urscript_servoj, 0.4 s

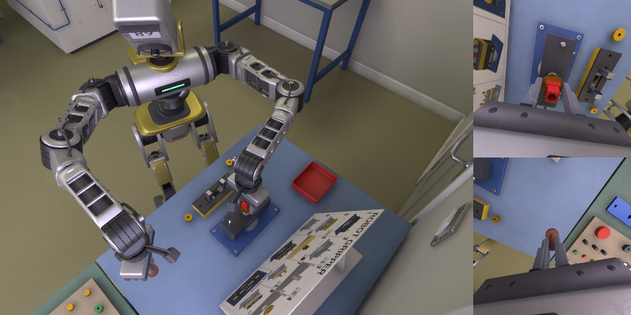R joints 112 24 -114 48 -66 93 -43, 588 -244 193, 0 0 -100, 90 -44 0, 11. L joints 96 17 -91 74 -85 93 -13, 515 63 120, 0 0 -100, -94 -35 0, 39. Torso joints 368. Base. Camera 887 -154 965, -52 26 -81, 44 90 0
servoj([1.9538, 0.4182, -1.9901, 0.8360, -1.1479, 1.6214, -0.7558]) # right
rq_move(230) # right
servoj([1.6791, 0.3008, -1.5851, 1.2831, -1.4785, 1.6196, -0.2269]) # left
rq_move(166) # left
set_torso([0.368])
set_base([0.000, 0.000, 0.0000])

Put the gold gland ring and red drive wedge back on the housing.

servoj([1.9553, 0.4194, -1.9899, 0.8385, -1.1480, 1.6216, -0.7546]) # right
rq_move(241) # right
servoj([1.6444, 0.3053, -1.6007, 1.2933, -1.5030, 1.5834, -0.2223]) # left
rq_move(182) # left
